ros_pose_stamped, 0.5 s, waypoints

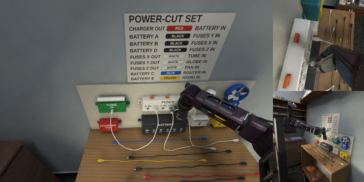R 563 -270 1027, 58 45 -68, -28 -67 -68, 1, tips 10 29 105, 15 47 107, 5 37 53, -9 35 48, -18 35 43. Base. Head -8 38. Camera 137 -15 1517, 78 -11 -61, -14 -99 0
pose: {position: {x: 0.5631, y: -0.2701, z: 1.0271}, orientation: {x: -0.882, y: 0.248, z: -0.239, w: 0.320}}
gripper: {position: 0.0011}
thumb: {thumb_x: 0.0104, thumb_y: 0.0287, thumb_z: 0.1047}
index: {index_x: 0.0150, index_y: 0.0473, index_z: 0.1065}
middle: {middle_x: 0.0051, middle_y: 0.0375, middle_z: 0.0528}
ring: {ring_x: -0.0086, ring_y: 0.0351, ring_z: 0.0477}
little: {little_x: -0.0179, little_y: 0.0347, little_z: 0.0432}
base: {forward: 0.0000, left: 0.0000, turn_left: 0.000}
head: {pan: -0.136, tilt: 0.656}

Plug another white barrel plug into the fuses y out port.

pose: {position: {x: 0.5693, y: -0.2710, z: 1.0273}, orientation: {x: -0.883, y: 0.248, z: -0.238, w: 0.320}}
gripper: {position: 0.0000}
thumb: {thumb_x: 0.0135, thumb_y: 0.0432, thumb_z: 0.0999}
index: {index_x: 0.0154, index_y: 0.0319, index_z: 0.1002}
middle: {middle_x: 0.0051, middle_y: 0.0375, middle_z: 0.0527}
ring: {ring_x: -0.0078, ring_y: 0.0344, ring_z: 0.0482}
little: {little_x: -0.0173, little_y: 0.0338, little_z: 0.0441}
base: {forward: 0.0000, left: -0.0003, turn_left: 0.000}
